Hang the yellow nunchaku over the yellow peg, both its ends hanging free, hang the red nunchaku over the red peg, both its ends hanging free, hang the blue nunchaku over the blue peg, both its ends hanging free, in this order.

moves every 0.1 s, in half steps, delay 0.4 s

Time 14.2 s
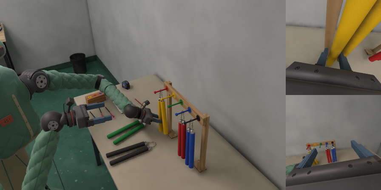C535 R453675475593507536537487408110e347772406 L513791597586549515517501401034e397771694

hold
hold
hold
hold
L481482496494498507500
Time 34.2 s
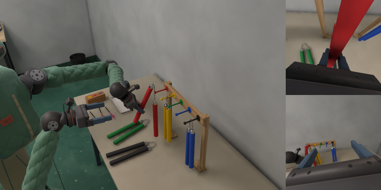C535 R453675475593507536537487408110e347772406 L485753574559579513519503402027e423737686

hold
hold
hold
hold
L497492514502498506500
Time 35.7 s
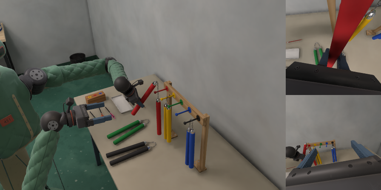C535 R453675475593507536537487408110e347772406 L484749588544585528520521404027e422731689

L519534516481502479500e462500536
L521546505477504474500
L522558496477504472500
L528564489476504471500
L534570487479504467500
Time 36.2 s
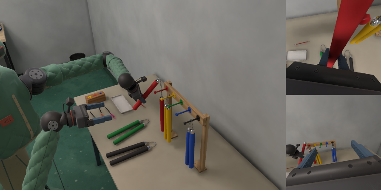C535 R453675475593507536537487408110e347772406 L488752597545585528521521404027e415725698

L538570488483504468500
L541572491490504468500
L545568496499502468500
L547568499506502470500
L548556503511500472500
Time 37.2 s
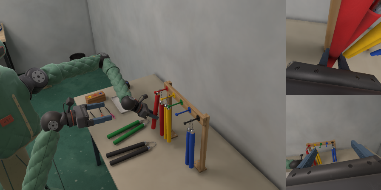C535 R453675475593507536537487408110e347772406 L508785596582557512517496402027e409734701

L497496499499500498500
hold
hold
hold
hold
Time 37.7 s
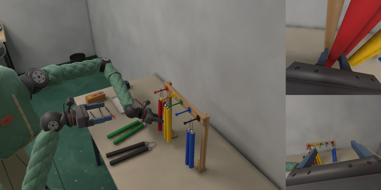C535 R453675475593507536537487408110e347772406 L514790597587547515517500401034e410738700

hold
hold
L489496498
L479496495
L463496486
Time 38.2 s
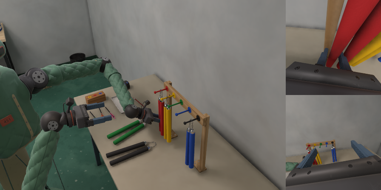C535 R453675475593507536537487408110e347772406 L514790597587547515517499401034e410738699

L453494473
L457494444
L474494414
L496496394
L515496387
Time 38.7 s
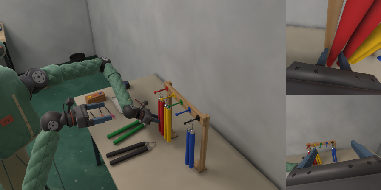C535 R453675475593507536537487408110e347772406 L509790595587547515517499401034e410738700

R497498499 L528494389e562568397
L533492389
L537490396502500499500
L539492395
L542492392
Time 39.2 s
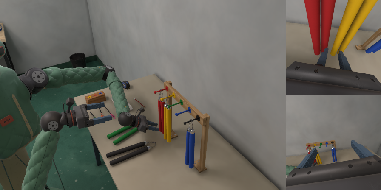C535 R454675475593507536537487408110e347772406 L507790572587547515517499402034e421755681

R496496500 L546494395
L547494399
L549492398
L548492401500502500500
L547492409
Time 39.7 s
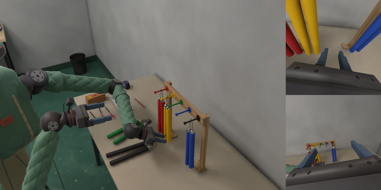C535 R453675475593507536537487408110e348772406 L518789544587547516517500402034e433765654

L543494426
L536494442
L527494464
L516496481
hold
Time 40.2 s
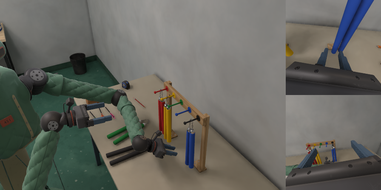C535 R453675475593507536537487408110e348772406 L531788520587547515517501401034e441769629

hold
hold
L497496499
hold
hold
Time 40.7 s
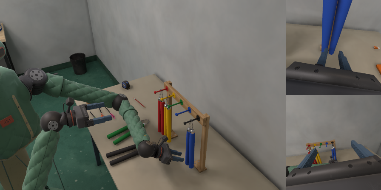C535 R453675475593507536537487408110e348772406 L536788513587547515517500401034e442768623

hold
hold
hold
hold
hold
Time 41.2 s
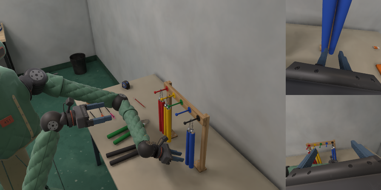C535 R453675475593507536537487408110e348772406 L536788513587547515517500401034e442768623

hold
hold
hold
hold
hold
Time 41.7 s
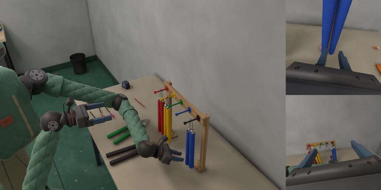C535 R453675475593507536537487408110e348772406 L536788513587547515517500401034e442768623

L511496502499500498500
L525496503
L536496505
L536494504
L534494504
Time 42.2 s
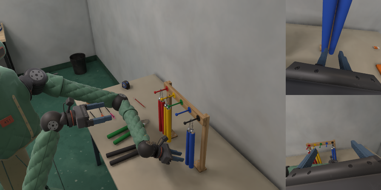C535 R453675475593507536537487408110e348772406 L536788513587547515517500401034e442768623

L528496506
L526496507
L524496506
L520494503
L518496502
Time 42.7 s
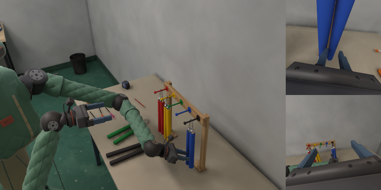C535 R453675475593507536537487408110e348772406 L545788514587547515517500401034e443767621

L511496502
hold
hold
L496494500500500500481
hold
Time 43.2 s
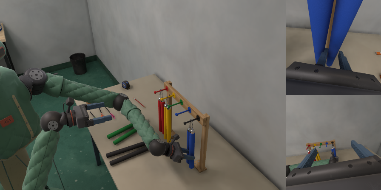C535 R453675475593507536537487408110e348772406 L552788515587547515517500401034e444766619

hold
hold
L497496499
hold
hold
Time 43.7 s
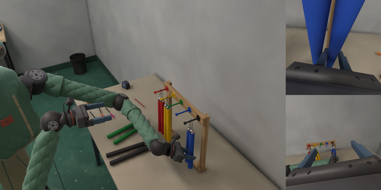C535 R453675475593507536537487408110e348772406 L552788515587547515517500401028e444766619

hold
hold
hold
L485486489498500507500
L471474479496500517500
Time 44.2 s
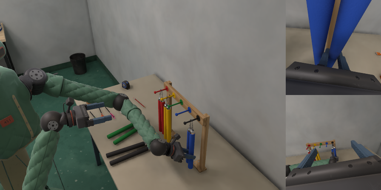C535 R453675475593507536537487408110e348772406 L552788515587547515517500401027e444766619

L460456468492500524500
L458446462487500528500
L458434458484500530500
L461424453478500527500
L467420453473502519500
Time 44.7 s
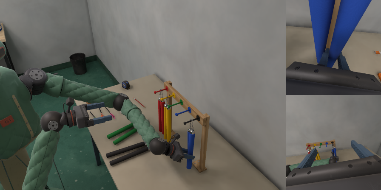C535 R453675475593507536537487408110e348772406 L549785513583553514517499401027e445764618

L468414450468502512500
L474416459466504506500
L475416462464504501500
L476424475464504496500
L474432482466504494500
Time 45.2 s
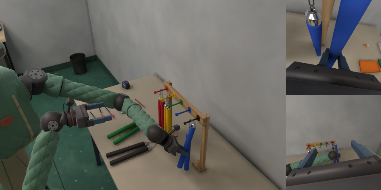C535 R453675475593507536537487408110e348772406 L539768502570572501518484403027e447761611

L473448495472504494500
L469466508483502496500
L465484520498502501500
L462496529511500507500
L462508540525500510500
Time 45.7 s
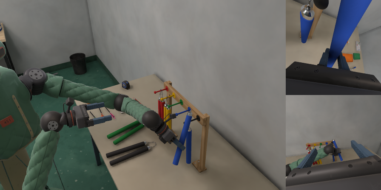C535 R453675475593507536537487408110e348772406 L533750494569568476514454412027e446763614

L463512548533498513500
L465514554535498514500
L464512558537498514500
L469508554531498509500
L473506547524498506500
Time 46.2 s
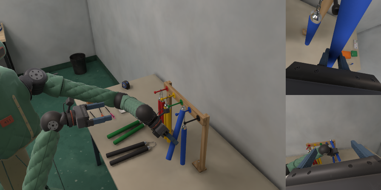C535 R453675475593507536537487408110e348772406 L525749502567572480515460410027e446761620

L484502530514498503500
L492496512507500502500
hold
L497496497
hold
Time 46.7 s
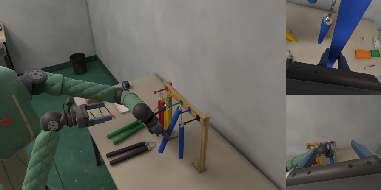C535 R453675475593507536537487408110e348772406 L518752515560580500519486403027e447756626

hold
hold
hold
hold
hold
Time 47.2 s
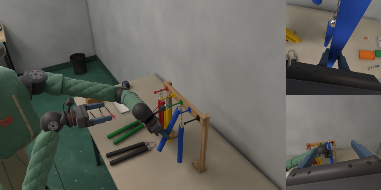C535 R453675475593507536537487408110e348772406 L518753516560580502519488403027e447756625

hold
hold
hold
hold
hold
